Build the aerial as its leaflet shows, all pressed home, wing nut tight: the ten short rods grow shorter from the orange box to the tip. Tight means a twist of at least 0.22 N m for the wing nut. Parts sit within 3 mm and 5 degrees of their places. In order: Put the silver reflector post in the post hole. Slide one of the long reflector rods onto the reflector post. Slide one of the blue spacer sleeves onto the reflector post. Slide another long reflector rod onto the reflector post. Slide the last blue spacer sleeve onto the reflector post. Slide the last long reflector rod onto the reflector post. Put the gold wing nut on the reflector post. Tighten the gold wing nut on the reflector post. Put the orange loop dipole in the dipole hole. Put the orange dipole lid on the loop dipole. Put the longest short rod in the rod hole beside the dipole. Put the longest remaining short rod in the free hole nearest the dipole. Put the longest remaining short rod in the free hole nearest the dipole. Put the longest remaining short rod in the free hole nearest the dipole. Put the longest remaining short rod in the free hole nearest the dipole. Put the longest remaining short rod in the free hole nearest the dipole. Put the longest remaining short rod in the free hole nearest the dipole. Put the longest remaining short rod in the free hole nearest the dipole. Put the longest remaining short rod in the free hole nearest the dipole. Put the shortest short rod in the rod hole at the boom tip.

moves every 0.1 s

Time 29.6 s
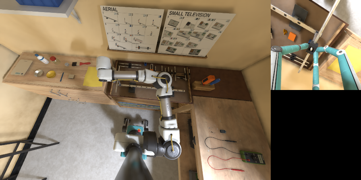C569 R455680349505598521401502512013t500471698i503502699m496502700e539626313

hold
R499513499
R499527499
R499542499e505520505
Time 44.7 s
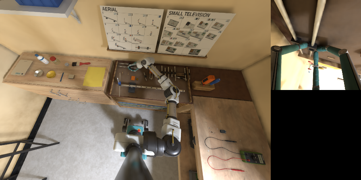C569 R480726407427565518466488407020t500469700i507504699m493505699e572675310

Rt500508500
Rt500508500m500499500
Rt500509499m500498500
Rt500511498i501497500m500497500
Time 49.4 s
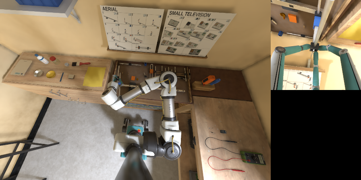C569 R456679347499563578407470522018t500476700i511506701m492505700e545621311

hold
hold
hold
R499509499
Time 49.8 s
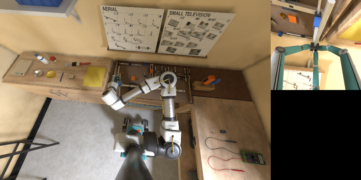C569 R456679347499563578407470522018t500476700i511507701m492505700e545621311

R499520499
R499532499
R499536499
R500534499t500503499i496492497m503494498
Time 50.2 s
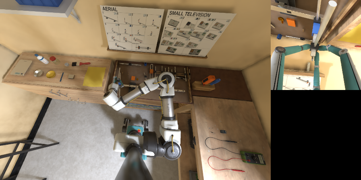C569 R456686347499563578407470522020t500476700i510507701m491508700e544626313

R500526499t500505499i497493498m504490498
R500515499t500507499i497494498m504487497
R500507499t500510498m504487497
Rt500512497i498495498e500498499
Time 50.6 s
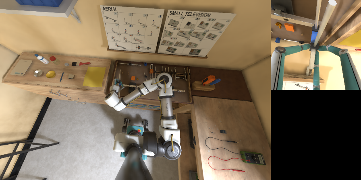C569 R456694347499563578407470522017t500476700i510507701m494506699e544630314

Rt500512497
hold
hold
Rt500492500i496497498m498498500
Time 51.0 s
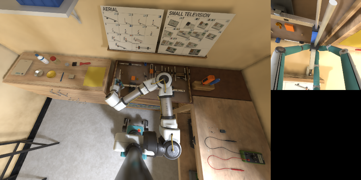C569 R457695348499563578407471522017t500476700i510507701m495506699e544630314

Ri494494498
Ri492492496
Rt500492500i492491497m499498500
Rt500492500m499498500
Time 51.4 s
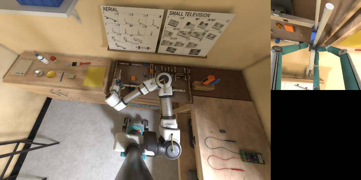C569 R456696348498563578407470522022t500467700i507505700m493506700e544630314

Rt500493500i494491497m499498500
Ri495491496m499498500
Rt500499500i496491496m498498500
Ri497491497
Ri498492497
Ri498492498
hold
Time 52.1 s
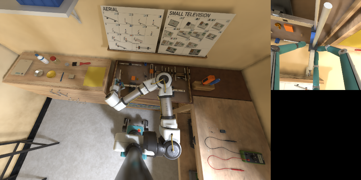C569 R456696348498563578407470522026t500460700i508504699m492506699e544630314

Ri498493498m498498500
R502498499i498493499
R500497500i498494499
R497497499
R493496490i498495499
R491495480m498499500
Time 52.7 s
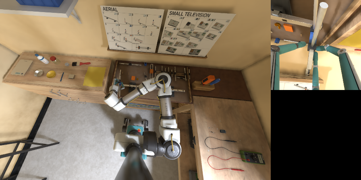C569 R455695346499563578407470522025t500460700i507501699m490504700e542630314

R496489473496499498500i498500499
R507481476492498495500i500504500
R525476488486495492500t500501500i501504500
R542476501482492489500i502503501
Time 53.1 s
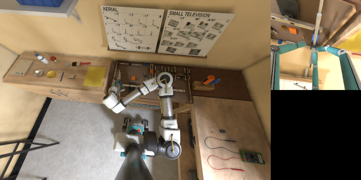C569 R459690340500570571405478522026t500461700i506503699m489504700e543627314

R554482518481488488500
R560490532482485489500
R560500542485483490500t500501500
R559507548488482492500
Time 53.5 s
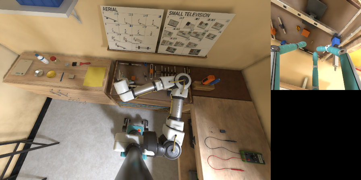C569 R478688349499583555400494507026t500462700i507504700m489504700e567626311

R557513551491482493500e562514484
R555516553493482494500e554518484
R553520554496483494500e545519485
R552522555497484495500e539521486
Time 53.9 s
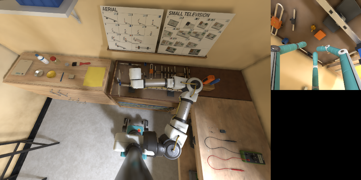C569 R496695367494588547401500487026t500462700i507504700m489504700e586631306

R551526555499484495500
R550526556501485496500
R549529556502486496500
R547530557503487496500
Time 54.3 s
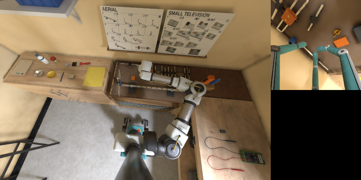C569 R513704386490589545405505470026t500462700i507504700m489504700e596638302

R544532557504489495500e507520498
R539532555506490495500
R529528548506493496500
R518523538
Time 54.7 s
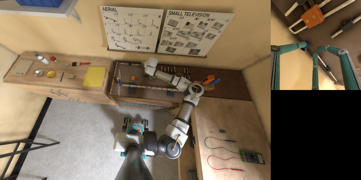C569 R525714403489587548409510461026t500462700i507504700m489504700e597645302

R507513524
hold
R499500502
R499498499501500499500
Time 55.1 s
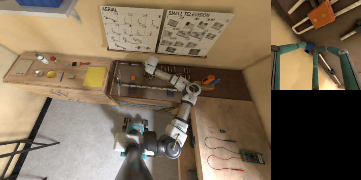C569 R527718409489586550409512460026t500462700i507504700m489504700e595648303

hold
hold
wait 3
R498498498
hold
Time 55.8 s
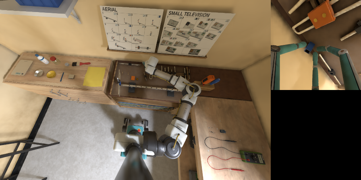C569 R527718409490586550409513460026t500462700i507504700m489504700e595648303

hold
hold
R496504510
R493509520500499501500
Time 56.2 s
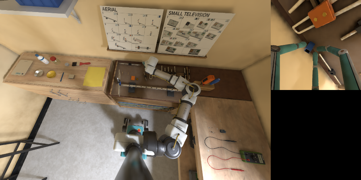C569 R526718411490586550409513460026t500462700i507504700m489504700e594648304

R490513526
R491513524
R493508515
hold
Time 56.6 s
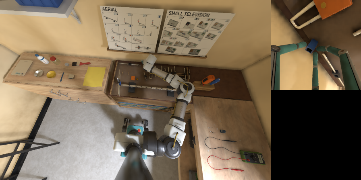C569 R524722418489586549410512459026t500462700i507504700m489504700e587651307

hold
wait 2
Rt500506500i495497500m505499500
hold
Rt500506500m505499500
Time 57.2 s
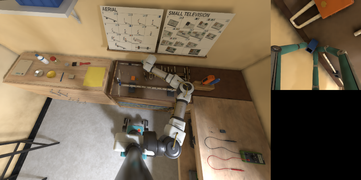C569 R524723418489586550409512459018t500467700i504502700m493503700e587651308

Rt500506500m505498500
Rt500506500
R499497499t500504498i494496497m506498497
R499490494t500511497i485491493m514493493
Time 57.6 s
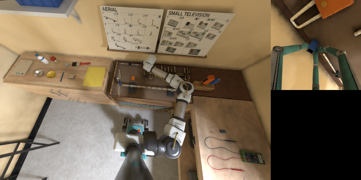C569 R524722418489586550409512459015t500470700i504502700m494503700e587651308

R497482487t500518494i476486487m522488488e508489496
R486477475501502500500t500519494i474485486m524487487
R472475465502504500500t500519495
R456472456501507500500m524487488
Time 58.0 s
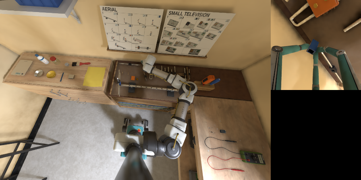C569 R520716411489585551409512461011t500473698i503502700m495502699e589647306

R449466452500509500500
R446459450499510500500e480475507
R446456451499510500500e474471508
R448453452498511500500e469468508
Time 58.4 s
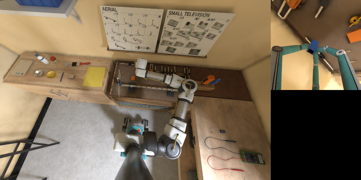C569 R504704396495585552405512471011t500473698i503502700m495502699e584640308

R449452453497511500500e464468508
R449450454497511500500e460467507
R450450454497511500500e457466505
R450450454497511501500e455467503
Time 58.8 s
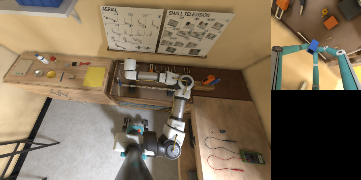C569 R487688380501587550402511484011t500473698i503502700m495502699e571628310

R449451453498511501500e453467500
R448454452498511502500e453469498
R447457451499511502500e452470495
R448466449500510504500e454477495
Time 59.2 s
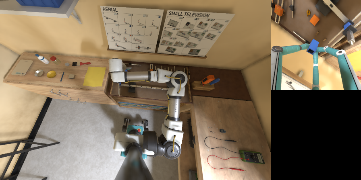C569 R471673365506588548400509496011t500473698i503502700m495502699e556617310

R450476450502508505500e459481494
R459491458502506505500
R471504469502503504500
R485509483
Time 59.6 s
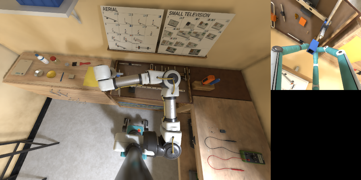C569 R457667350505587549400503505011t500473698i503502700m495502699e544612309

R493507493501500502500
R498501498
hold
hold
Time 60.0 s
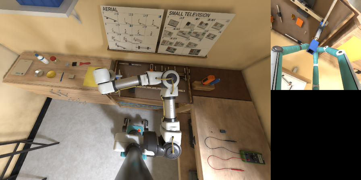C569 R455669348504587550400502505011t500473698i503502700m495502699e544613309

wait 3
R499500499
hold
hold
R499508499498499499500
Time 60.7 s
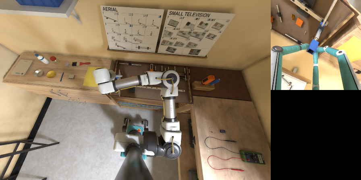C569 R455669348504587550400502505011t500473698i503502700m495502699e544613309

R499515499497499499500
R499520500497499499500
R499518500
R499512499
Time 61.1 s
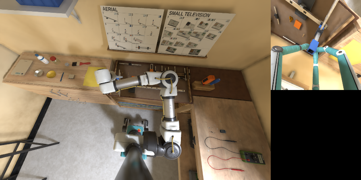C569 R455675348504588547400503503011t500473698i503502700m495502699e544616310

hold
R499501499
hold
hold
R499513499
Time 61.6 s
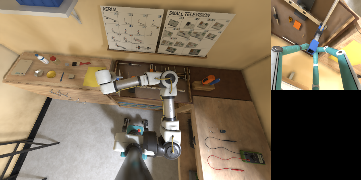C569 R455676348504588547400503503011t500473698i503502700m495502699e544617310

R499525499
R499534499
R498530499500499500500
R499519498e502509503
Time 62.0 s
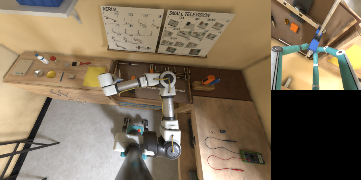C569 R455687348504588547400503503011t500473698i503502700m495502699e544621312

R499509498e501503501
hold
hold
hold
Rt500491500i505502500m497502500
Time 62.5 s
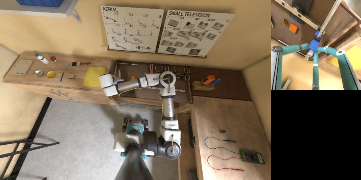C569 R455688348504588547400503503011t500473698i503502699m495502699e544622312

hold
Rt500490500
Rt500490500i503501500
Rt500496500
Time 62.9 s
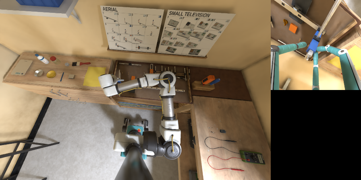C569 R455688348504588547400503503025t500461698i507504699m492504699e544622312

Rt500500501
hold
Ri499500500
Rt500499500
Rt500499500
hold
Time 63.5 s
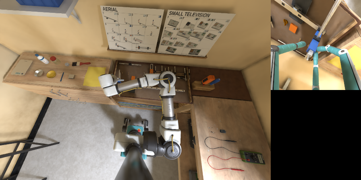C569 R455688348504588547400503503026t500460699i507505699m492504699e544622312

hold
R495489494
R492480487
R495477475501498500500
R503485465501496501500
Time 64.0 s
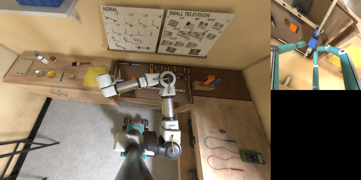C569 R453684345503588547400502502026t500460699i507504699m492504699e543619311

R518501463502490503500
R531516468503484505500
R541530486504476507500
R545538506504471509500
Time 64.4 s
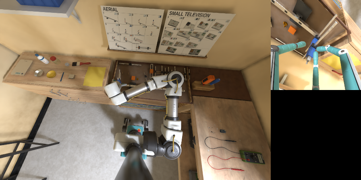C569 R461687335491586550401498486026t500460699i507504699m492504699e559623312

R543541528505470510500e600555487
R538540543505470510500
R532536555507472509500
R527533563507474508500
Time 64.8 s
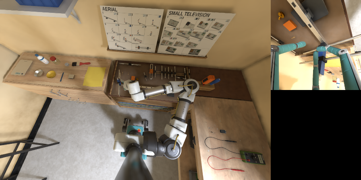C569 R472700347464581547413489453026t500460699i507505699m492504699e589641306

R523530569508477508500
R520528573507479508500e527525484
R518525575508480508500
R516523577508481508500
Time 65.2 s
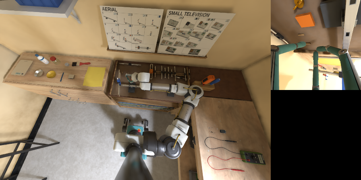C569 R478710370445573541429486431026t500460699i507505699m492504699e599651300

R513520577508483508500
R512519578507485507500
R509517576507486506500
R507515573507487506500
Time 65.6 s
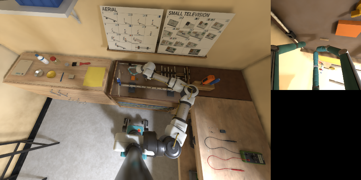C569 R482716397432565534445486418026t500460699i507504699m492504699e593655304

R504515562506489505500
R502513551504492504500
R501510534503495503500
hold
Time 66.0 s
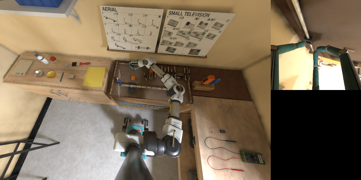C569 R483721415425559529456487411026t500460699i507504699m492504699e576667310

hold
R500498500
hold
hold
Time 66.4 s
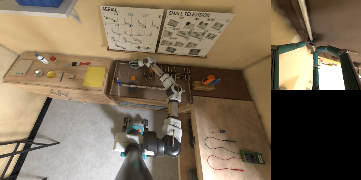C569 R483721417424558529456488411026t500460699i507504699m492504699e574668311

R496504500
R492512502500500499500
R490516503
Re484504504
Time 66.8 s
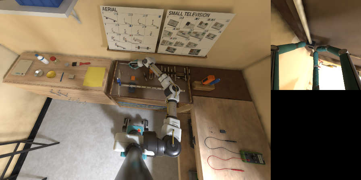C569 R481725418424559529456488411026t500460699i507504699m492504699e571670311

hold
hold
hold
R499499498t500502500
Rt500507500
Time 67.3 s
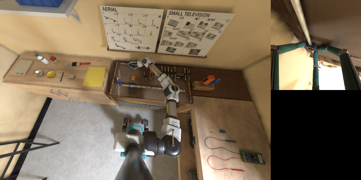C569 R481726418424559529456488411025t500460699i507504699m492504699e570670312

hold
Rt500507500
Rt500507500
Rt500507500
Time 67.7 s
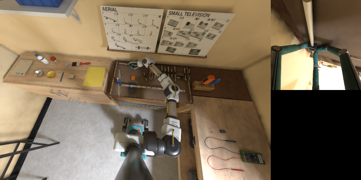C569 R481726418424559529456488411020t500469699i507505699m492504699e570670312

Rt500507500
Rt500506501i501498500
Rt500506501i501497500
Rt500507500i501494499
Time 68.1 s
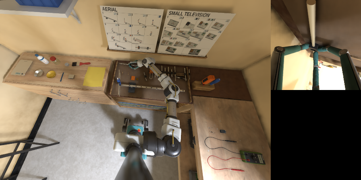C569 R481726418424559529456488411018t500473701i508506700m492504699e570670312

Rt500511498i500493499
Rt500512497i499491499
Ri498489498
hold
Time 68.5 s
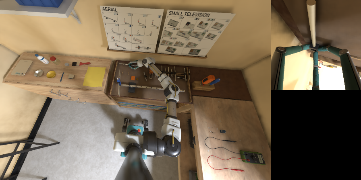C569 R481726418424559529456488411017t500476701i509507700m492504699e570670312

R499498497
R502492492
R504484485499501500500
R503477474496505501500
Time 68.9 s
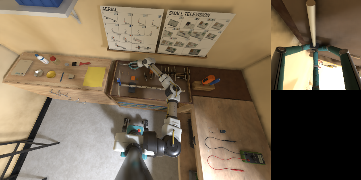C569 R482724416425559529456488411018t500476700i511507701m492504699e574669311

R497472462493509502500e545474487
R491465451490513502500
R487457445488515501500
R484449443488517500500
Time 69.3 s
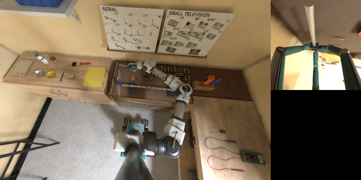C569 R480714403428561533445479419018t500477700i511507701m492504699e589656306

R481445444489518499500
R478443447491519498500
R476442449492520496500
R474443451494521495500
